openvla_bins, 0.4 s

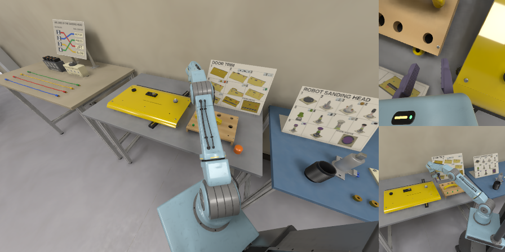R 43 -174 861, 9 95 29, -99 12 -12, 48. Head -30 47. Camera 595, 0 -68 -73

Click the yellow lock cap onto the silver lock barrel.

153 134 132 128 167 170 168 128 128
